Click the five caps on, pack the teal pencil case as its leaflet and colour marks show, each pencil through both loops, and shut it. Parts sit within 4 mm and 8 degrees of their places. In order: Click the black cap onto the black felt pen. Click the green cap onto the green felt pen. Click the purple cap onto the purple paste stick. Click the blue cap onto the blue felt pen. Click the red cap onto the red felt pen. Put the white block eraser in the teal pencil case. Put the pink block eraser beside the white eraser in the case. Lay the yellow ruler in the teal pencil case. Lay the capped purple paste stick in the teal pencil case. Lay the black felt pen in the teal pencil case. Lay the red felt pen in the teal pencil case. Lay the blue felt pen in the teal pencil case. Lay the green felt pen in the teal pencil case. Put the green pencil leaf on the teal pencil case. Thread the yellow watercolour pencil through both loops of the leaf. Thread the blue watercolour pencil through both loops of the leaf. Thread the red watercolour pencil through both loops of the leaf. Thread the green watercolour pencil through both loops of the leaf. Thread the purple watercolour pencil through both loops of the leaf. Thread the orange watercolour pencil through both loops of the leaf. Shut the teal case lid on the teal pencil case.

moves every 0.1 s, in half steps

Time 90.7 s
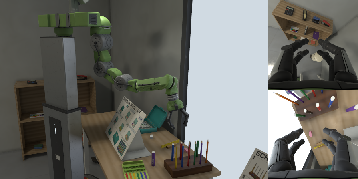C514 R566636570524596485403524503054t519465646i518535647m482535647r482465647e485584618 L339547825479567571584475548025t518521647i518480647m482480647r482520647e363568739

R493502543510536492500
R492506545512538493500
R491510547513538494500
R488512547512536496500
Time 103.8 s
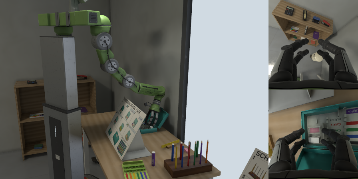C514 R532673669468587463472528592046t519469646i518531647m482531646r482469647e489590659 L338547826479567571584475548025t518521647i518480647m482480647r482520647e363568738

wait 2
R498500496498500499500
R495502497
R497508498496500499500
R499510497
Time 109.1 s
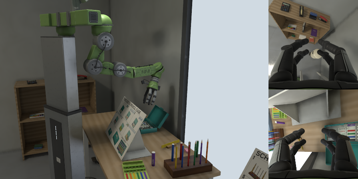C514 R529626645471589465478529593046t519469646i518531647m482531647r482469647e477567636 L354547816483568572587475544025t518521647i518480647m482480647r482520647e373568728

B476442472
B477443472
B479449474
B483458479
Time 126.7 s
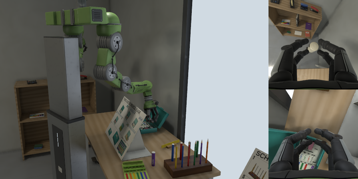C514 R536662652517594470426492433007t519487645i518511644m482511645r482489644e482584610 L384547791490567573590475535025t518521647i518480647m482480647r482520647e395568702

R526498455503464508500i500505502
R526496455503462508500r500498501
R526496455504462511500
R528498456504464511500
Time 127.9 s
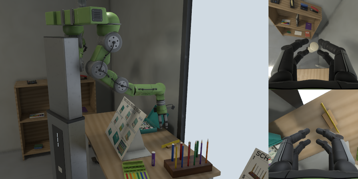C514 R553662626512599491498491400016t519484647i518516646m482516646r482484647e479582596 L384547791490567573590475535025t518521647i518480647m482480647r482520647e395568702

R528498456503464508500
R528502456503462508500
R528506456502462510500
R525514456504464511500
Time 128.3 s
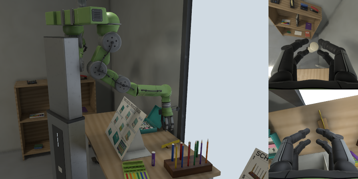C514 R559662618508600495525494403016t519484647i518516646m482516646r482484647e483581596 L384547791490567573590475535025t518521647i518480647m482480647r482520647e395568702

R527518457504464511500
R527522457503464508500
R525524461503466508500
R519520469502474505500
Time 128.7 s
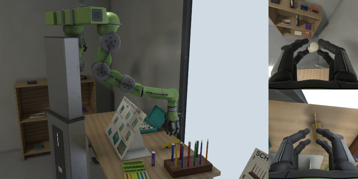C514 R564667610501600499548499412016t519484647i518516646m482516646r482484647e491581595 L384547791490567573590475535025t518521647i518480647m482480647r482520647e395568702

R512512479501482503500
R503506488
hold
R498498499500500500500
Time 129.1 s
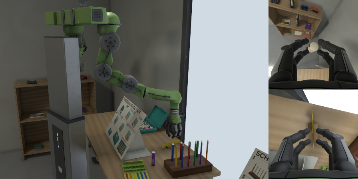C514 R566669607500600500555500417016t519484647i518516646m482516646r482484647e494581594 L384547791490567573590475535025t518521647i518480647m482480647r482520647e395568702

hold
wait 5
R498500499
hold
hold
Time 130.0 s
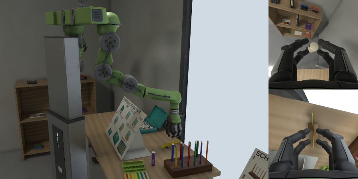C514 R566669607500600500555500417016t519484647i518516646m482516646r482484647e494581595 L384547791490567573590475535025t518521647i518480647m482480647r482520647e395568702

hold
R498524499e504518502
R497550501
R497558501
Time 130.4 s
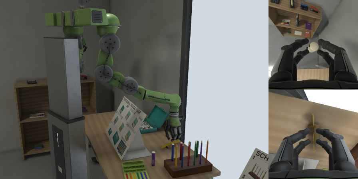C514 R565675607500600500555500417016t519484647i518516646m482516646r482484647e495584595 L384547791490567573590475535025t518521647i518480647m482480647r482520647e395568702

R502544501
R499528497
hold
hold
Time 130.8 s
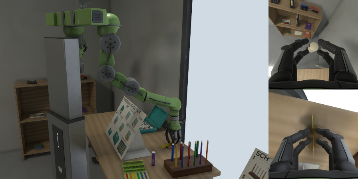C514 R566680607500600500555500417016t519484647i518516646m482516646r482484647e497585595 L384547791490567573590475535025t518521647i518480647m482480647r482520647e395568702

hold
hold
hold
hold
Rt500505500i500496500m500496500r500505500
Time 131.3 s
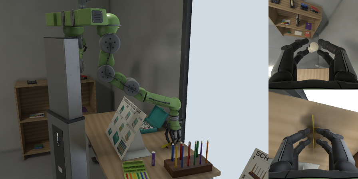C514 R566680607500600500555500417016t519484647i518516646m482516646r482484647e496585595 L384547791490567573590475535025t518521647i518480647m482480647r482520647e395568702

hold
Rt500506500i500496500m500496500r500505500
Rt500505500i500496500m500496500r500505500
R498500499t500505500i500496500m500496500r500505500
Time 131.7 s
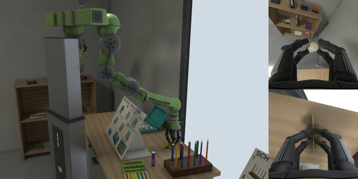C514 R566680607500600500555500417005t519491647i518511646m482511646r482490647e496585595 L384547791490567573590475535025t518521647i518480647m482480647r482520647e395568702

Rt500505500i500496500m500495500r500505500
Ri500495500m500495500r500505500
Rt500502499i500499499m500499499r500502499
Rt500505497i500493496m500493496r500507496
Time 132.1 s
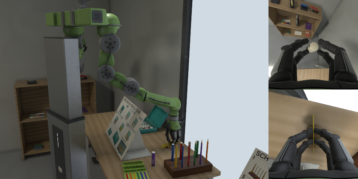C514 R565680607500600500555500417000t519494647i518509647m482509647r482493647e496585595 L384547791490567573590475535025t518521647i518480647m482480647r482520647e395568702

Rt500509495i500488494m500488494r500512493
Rt500510495i500485493m500485493r500514493
R499484497
R499458497
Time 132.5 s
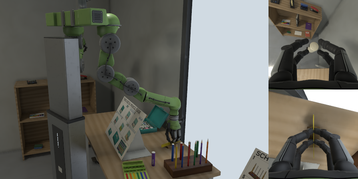C514 R566678607500600500555500417000t519495646i518508646m482507646r482494646e496585595 L384547791490567573590475535025t518521647i518480647m482480647r482520647e395568702

R494442508500496500500m500487494
R481442526500488500500
R465454550502476501500
R452474568501468503500
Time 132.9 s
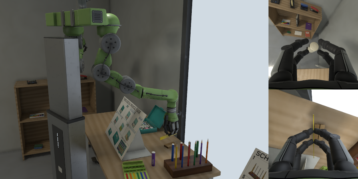C514 R561667614500600500564500423000t519495646i518508646m482507646r482494646e490582595 L384547791490567573590475535025t518521647i518480647m482480647r482520647e395568702

R445492580501462503500
R443498584501460503500
R443498584501460503500
R443496584501462503500
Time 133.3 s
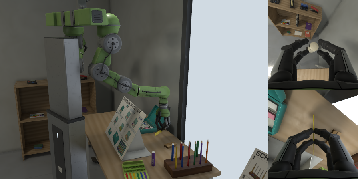C514 R549667632499600500583500444000t519495646i518508646m482507646r482494646e484582598 L384547791490567573590475535025t518521647i518480647m482480647r482520647e395568702

R441496583501462503500
R441498583501460503500
R443498584501460503500e496494522
R444496582503460504500e500492524
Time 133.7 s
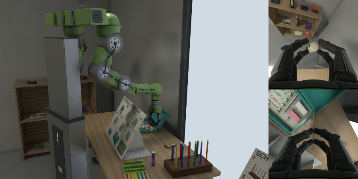C514 R537666649498600499595501469000t519495646i518508646m482507646r482494646e482582602 L384547791490567573590475535025t518521647i518480647m482480647r482520647e395568702

R444496582503462504500e501494527
R444496582504462502500e501498531
R443496584502460501500e503498537
R445496585501460503500e505494542
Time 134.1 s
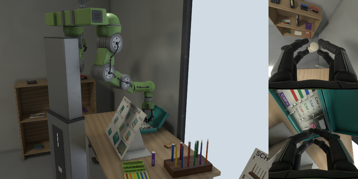C514 R526666666498600498600502496000t519495646i518508646m482507646r482494646e482580608 L384547791490567573590475535025t518521647i518480647m482480647r482520647e395568702

R444496582501462503500
R444494582503462504500
R446500576503462504500
R453506571503466504500
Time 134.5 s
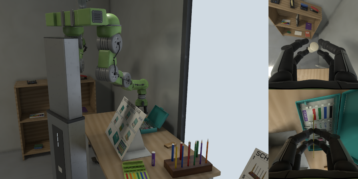C514 R514666683496600498597504523000t519495646i518508646m482507646r482494646e482579618 L384547791490567573590475535025t518521647i518480647m482480647r482520647e395568702

R465518550502476501500
R482530525502488501500
R494530504
hold
